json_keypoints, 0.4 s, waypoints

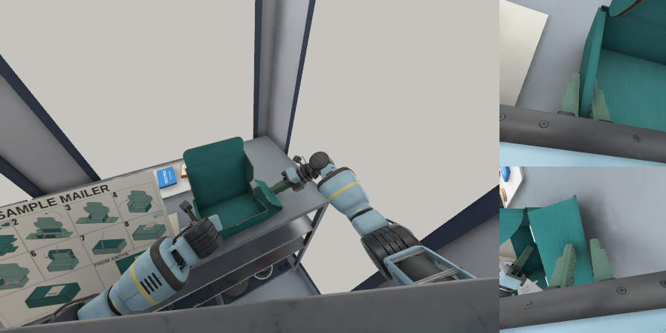R 550 -147 48, 5 74 -67, 27 -65 -71, 21. L 434 136 34, 63 24 -74, 37 -93 2, 10. Base. Head -5 42. Camera 93 -7 599, 74 -6 -67, -9 -100 0
{"right": {"points": [544.5, -236.3, 128.2, 544.4, -133.7, 62.7, 555.5, -160.7, 33.4]}, "left": {"points": [358.4, 107.4, 123.1, 439.3, 121.7, 34.3, 428.0, 149.6, 33.6]}, "base": [0.0, 0.0, 0.000], "head": [-0.086, 0.734]}

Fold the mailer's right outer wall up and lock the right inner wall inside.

{"right": {"points": [544.4, -231.6, 134.3, 544.2, -128.9, 68.8, 555.2, -155.9, 39.6]}, "left": {"points": [356.9, 105.1, 112.4, 439.7, 121.7, 25.9, 428.7, 148.3, 25.3]}, "base": [0.1, 0.0, 0.000]}
